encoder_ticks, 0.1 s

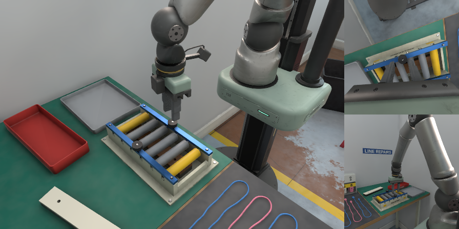R joints -46 20 -53 125 22 45 172, 431 0 109, 0 0 -100, 23 97 0, 34. Torso joints 461. Base. Camera 786 392 539, -52 -57 -64, -73 68 -1
1524,2273,1448,3468,2302,2564,4009,34,461,0,0,2048

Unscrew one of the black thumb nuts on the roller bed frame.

1421,2335,1317,3473,2405,2593,4005,34,461,0,0,2048
